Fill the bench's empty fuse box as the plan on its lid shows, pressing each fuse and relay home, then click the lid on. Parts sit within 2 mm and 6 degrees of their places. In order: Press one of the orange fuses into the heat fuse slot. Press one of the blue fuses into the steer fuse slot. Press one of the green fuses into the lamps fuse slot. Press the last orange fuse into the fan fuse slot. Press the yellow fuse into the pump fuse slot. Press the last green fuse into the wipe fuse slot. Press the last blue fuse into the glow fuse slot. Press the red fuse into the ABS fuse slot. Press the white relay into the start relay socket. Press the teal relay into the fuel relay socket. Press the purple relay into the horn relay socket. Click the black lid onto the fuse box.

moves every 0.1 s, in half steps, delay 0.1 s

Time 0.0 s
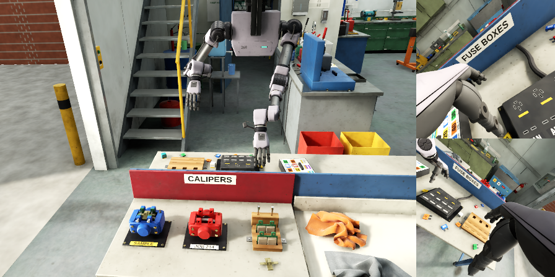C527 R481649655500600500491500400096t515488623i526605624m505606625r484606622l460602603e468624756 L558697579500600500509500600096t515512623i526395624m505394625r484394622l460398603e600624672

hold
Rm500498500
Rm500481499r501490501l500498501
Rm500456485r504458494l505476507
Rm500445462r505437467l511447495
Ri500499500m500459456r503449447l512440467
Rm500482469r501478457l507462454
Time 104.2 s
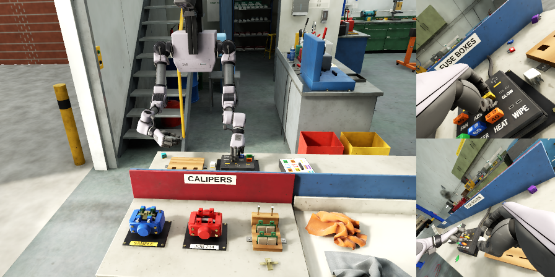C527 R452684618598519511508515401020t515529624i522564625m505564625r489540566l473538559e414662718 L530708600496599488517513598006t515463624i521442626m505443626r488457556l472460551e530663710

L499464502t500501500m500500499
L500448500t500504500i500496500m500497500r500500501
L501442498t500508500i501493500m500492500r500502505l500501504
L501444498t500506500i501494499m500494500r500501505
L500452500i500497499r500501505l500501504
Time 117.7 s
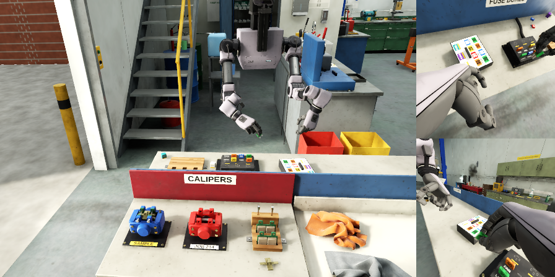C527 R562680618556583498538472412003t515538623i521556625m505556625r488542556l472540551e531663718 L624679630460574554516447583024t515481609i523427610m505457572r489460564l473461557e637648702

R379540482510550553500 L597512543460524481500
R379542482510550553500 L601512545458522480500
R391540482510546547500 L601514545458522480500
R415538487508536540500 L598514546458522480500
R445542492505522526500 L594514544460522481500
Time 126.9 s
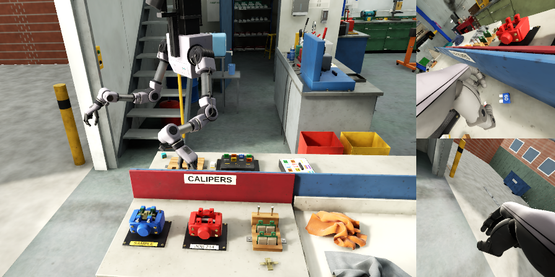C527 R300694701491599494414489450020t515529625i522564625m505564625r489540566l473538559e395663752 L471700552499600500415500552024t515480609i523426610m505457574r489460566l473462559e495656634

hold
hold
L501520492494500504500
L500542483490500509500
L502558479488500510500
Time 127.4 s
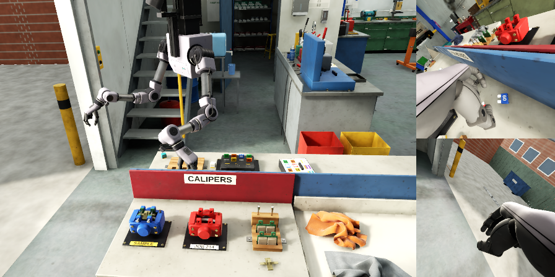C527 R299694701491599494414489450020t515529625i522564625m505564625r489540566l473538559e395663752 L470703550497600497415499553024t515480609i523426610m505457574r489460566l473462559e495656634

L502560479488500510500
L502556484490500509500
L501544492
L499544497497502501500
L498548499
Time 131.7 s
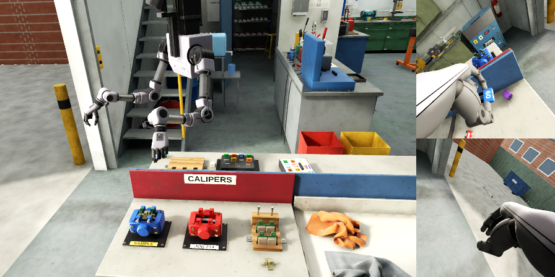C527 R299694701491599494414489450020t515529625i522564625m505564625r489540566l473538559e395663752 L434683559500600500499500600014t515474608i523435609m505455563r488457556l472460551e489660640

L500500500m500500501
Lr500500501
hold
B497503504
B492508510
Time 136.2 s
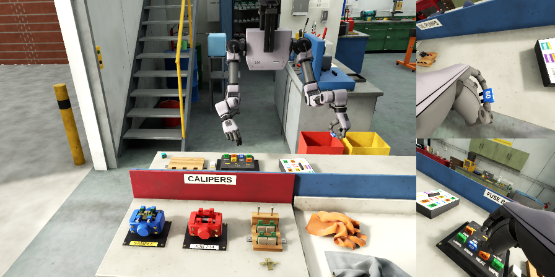C527 R540690613532593480514475404020t515529625i522564625m505564625r489540566l473538559e538665722 L668687618466592520450465579014t514474608i523435609m505455563r488457556l472460552e667661707

R580488503484464470500 L369516489514524535500t501491497i499509496
R580488503485464471500 L369516489514524535500t502491497
R581488501485462471500 L369516491514524535500t502490497i499511496
R581488501485462471500 L369518491514524535500
R581488501485462471500 L367518490514524535500
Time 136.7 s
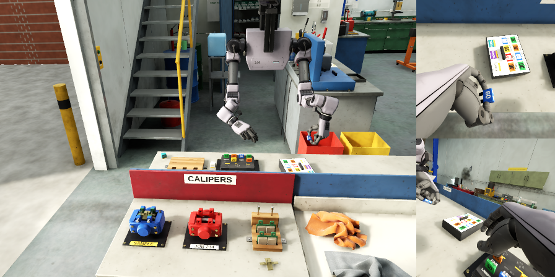C527 R561687614559579484535457417020t515529625i522564625m505564625r489540566l473538559e537664720 L633691617447574540482443580014t514474608i522436610m505455563r488457556l472460551e651658698

R578488502485464471500 L369518489514524535500
R574492502487468473500 L369516489514524535500
R566502502490476481500 L378516490513522533500
R556514498496484488500 L394514492511518528500
R552526498498492493500 L425512495507512520500
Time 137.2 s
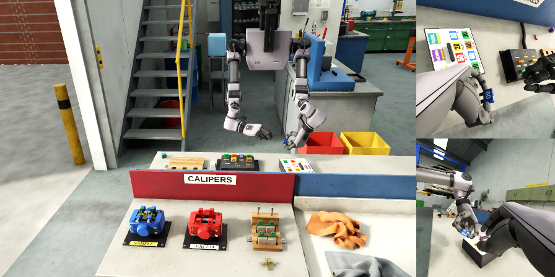C527 R580685615577564494545440433020t515529625i522564625m505564625r489540566l473538559e539660712 L600695615439550561518433572014t514474608i522436610m505455563r488457556l472460551e639647686

R546532498 L459506495505506510500
R534528500 L487506499501502503500
R524518498 L496502499t502493498i500507496
R507506498 Lt502495499i500505497
hold
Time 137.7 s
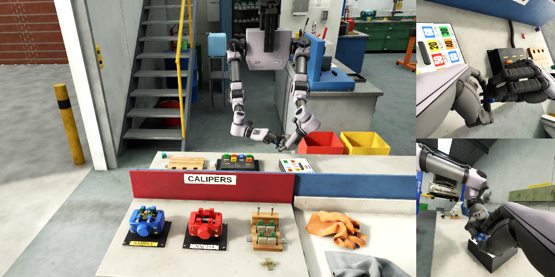C527 R589691614578562496545439435020t515529625i522564625m505564625r489540566l473538559e544657708 L592696615438544566526433569014t514474609i522436610m505455563r488457556l472460551e635638679

R500500500 Lm500500501
Lr500500501
Rt500503500i500498500m500498500
R502502501t500506500i500495500m500495500
R504504500t500506500i500495500m500495500
Rt500506500i499494500m500495500 L500500500
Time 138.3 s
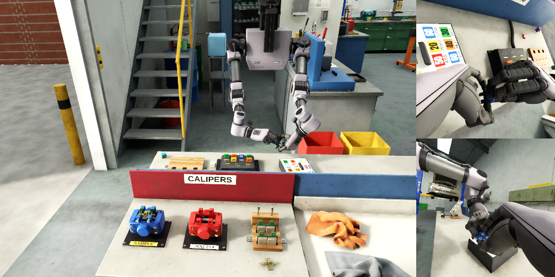C527 R589691614578562496545439435016t515532625i522562625m505562625r489540566l473538559e544657708 L592695615438544565526433569014t515475609i522436609m505455563r488457557l472460551e635638679

Rt500505500i499494500m500495500
Rt500505500i499494500m500495500
Rt500502499i500498499m500499499
Rt501513495i500494497m500495497r500500499l500500499
Rt503524490i499489495m500491495r500500497l500500497
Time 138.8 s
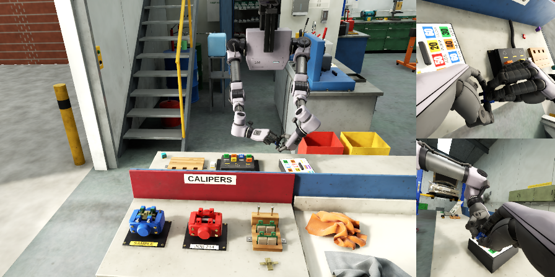C527 R590691614578562496545439435006t515536625i521557626m505557626r489540566l473538559e544657708 L592696615438544565526433569014t515475609i522436609m505455563r488457557l472460551e635638679

Rt504529487i499485494m500487493
Rr500500497
Ri499484494m500487493r500500497l500500498 Lt501496499i500504499
R497498501l500500498 L498498499t500499500i500501500
R494496500r500500497l500500498 L498496499t500501500i500499500
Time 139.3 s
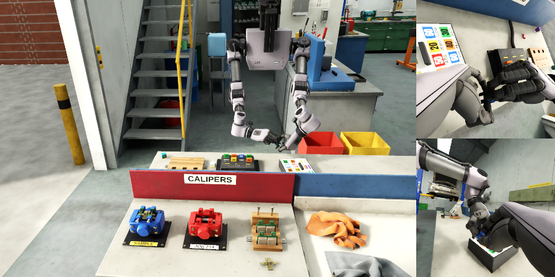C527 R590691614578562496545439435003t515539624i521557626m505557625r489540562l473538556e544657708 L592696615438544565526433569014t515475609i522436610m505455563r488457557l472460551e635638679

R487490501r500501497l500501498 L503492493
R478484500499500502500 L515488484t500501499i500499499
R462482498502506507500 L535486475492498493500t500501500
R445484494506514513500r500501498l500501498 L552490471483498483500t500503500i500496500m500501504r500501503l500501503
R420492491514526525500 L566496472475496471500t501505500i501493500m500501507r500502506l501502505
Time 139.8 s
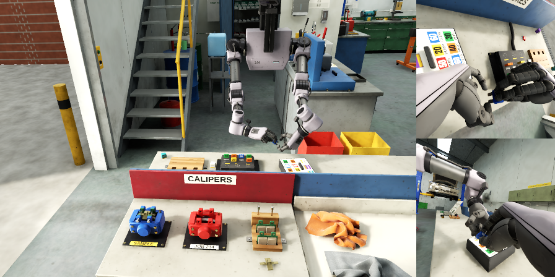C527 R585689614577564495545440434003t515538624i521557626m505556625r488541558l473538553e542658709 L595693612439546564524434571017t515476609i523434609m505455563r488457557l472460551e636636678

R399498485519538535500 L575500471469494464500m500501507r500502507l501502506
R386500480520546542500 L582500471464494460500m500500506r500501505l500501505
R384502479522548545500 L582502471462494460500t500500499m500500504r500501503
R383502475523550547500 L582502471463494458500t500499500r500500502l500500502
R386502474523548547500 L580504470463494458500
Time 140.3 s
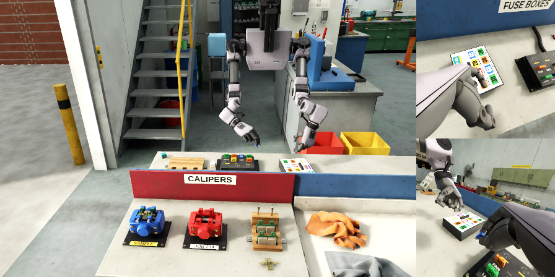C527 R559689610551585486534465413003t515538624i521557626m505556625r488542556l472539551e540662716 L615694603455578544503452588024t516481608i523427609m505456573r489460564l473462558e638645685

R383502475523550547500 L582504471461496457500m500500501r500500501
R387504476522548545500 L579506472462496460500
R400508477520542542500 L576506473464494460500
R420512480517532534500 L569508475467494464500
R449526487510520523500 L550516481476496474500
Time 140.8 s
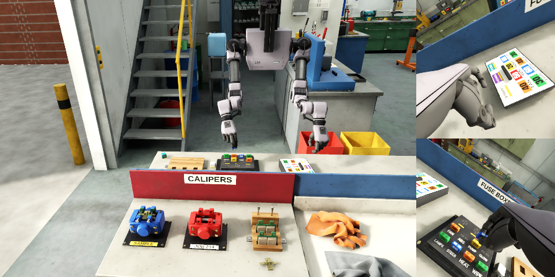C527 R529690604510599491504490401003t515538624i521557626m505556625r488542556l472539551e540658709 L637696595486598513487485598023t516480609i523427609m505457574r489460566l473462559e639653693

R476540495506510513500 L532524489483498483500
R494538500502504505500 L515522495493500491500
R500526500 L507516498
L501506498
hold
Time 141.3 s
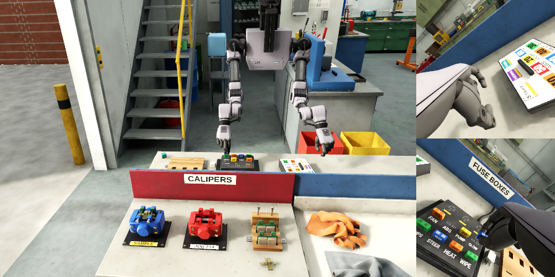C527 R521697602499600496494495400003t515538624i521557626m505556625r488542556l472539551e541656707 L645700592500600501484499599023t516480609i523427609m505457574r489460566l473462559e640655696

hold
hold
R499510497498502499500
R499520497496502500500
R497526497
R498524495
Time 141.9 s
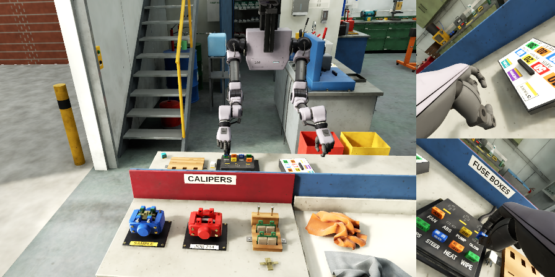C527 R521700602499600494494494400003t515538624i521557626m505556625r488542556l472539551e541657707 L645700591500600501484499599023t516480609i523427609m505457574r489460566l473462559e640655696

R495520492
R495518492
R497516497
R498516499
R499512502
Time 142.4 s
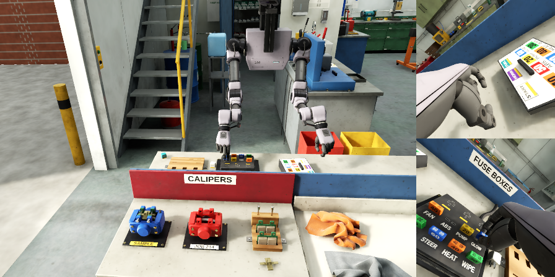C527 R520705600499600494494493400003t515538624i521557626m505556625r488542556l472539551e540656706 L645700592500600501484499599023t516480609i523427609m505457574r489460566l473462559e640655696

hold
hold
R501510503t505532484i498481491m500485492r500501500l500501500
R500516504t508545471i498473486m500478487
R501524509t509546469i498472485m500477486
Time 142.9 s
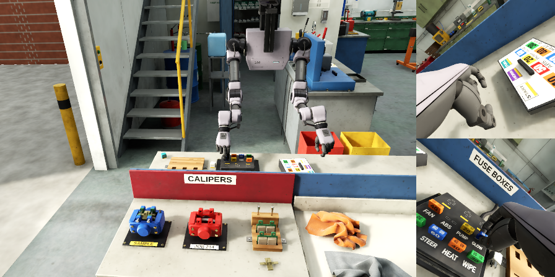C527 R520706600499600493494493400003t515539624i521556626m505556625r488542556l472539551e540656706 L645700591500600501484499599023t516480609i523427609m505457574r489460566l473462559e640655696

R501532513t509546468
R502538516
R504540519
R503540520
hold
